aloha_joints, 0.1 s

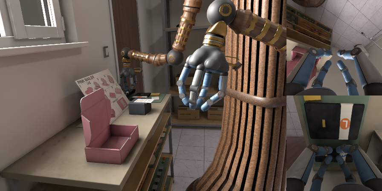R joints 53 16 -2 85 1 -100 -65, 452 -694 75, 3 -1 -100, 97 26 2, 24, tips 0 -21 176, 22 -1 176, 0 22 177, -22 -1 177. L joints -51 -36 54 143 26 -99 -29, 418 355 240, 31 1 -95, -67 71 -22, 36, tips 0 28 179, 28 0 179, 0 -28 178, -28 0 179. Torso joints 578. Base. Camera 735 966 454, -22 -94 -25, -96 25 -8
[-0.882, -0.624, 0.946, 2.495, 0.452, -1.722, -0.509, 0.18, 0.000, 0.028, 0.179, 0.028, 0.000, 0.179, 0.000, -0.028, 0.178, -0.028, 0.000, 0.179, 0.920, 0.282, -0.036, 1.489, 0.023, -1.743, -1.143, 0.12, 0.000, -0.021, 0.176, 0.022, -0.001, 0.176, 0.000, 0.022, 0.177, -0.022, -0.001, 0.177, 0.578, 0.000, 0.000, 0.000]

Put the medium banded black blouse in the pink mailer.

[-0.882, -0.625, 0.945, 2.495, 0.452, -1.722, -0.508, 0.18, 0.000, 0.027, 0.179, 0.028, 0.000, 0.178, 0.000, -0.028, 0.178, -0.028, 0.000, 0.178, 0.908, 0.337, -0.036, 1.502, 0.027, -1.814, -1.129, 0.03, 0.000, -0.019, 0.175, 0.017, 0.000, 0.174, 0.000, 0.016, 0.174, -0.017, 0.000, 0.174, 0.578, 0.000, 0.000, 0.000]
